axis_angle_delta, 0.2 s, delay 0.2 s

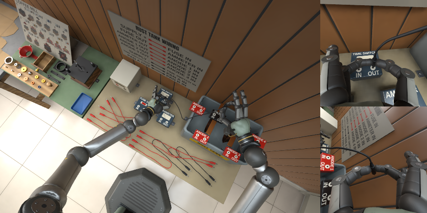R 746 -114 1187, 63 76 -15, 45 -20 87, 6, tips 0 -14 128, 23 78 145, 0 9 132, -23 78 145. L 742 171 844, 87 -15 -47, -18 -98 -1, 5, tips 0 13 129, 23 -87 141, 0 -10 131, -23 -87 141. Base. Camera 412 7 1969, 23 14 -96, 51 -86 -1

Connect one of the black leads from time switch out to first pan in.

right position: 0.0 0.0 0.0; gripper: 0.0; thumb: 0.0 0.5 -0.2; index: 0.0 0.0 0.0; middle: 0.0 -0.9 -0.5; ring: 0.0 0.0 0.0
left position: 0.0 0.2 0.0; gripper: 0.0; thumb: 0.0 -1.9 -1.4; index: 0.0 0.0 0.0; middle: 0.0 2.8 -2.4; ring: 0.0 0.0 0.0
base: 0.0 0.0 0.0
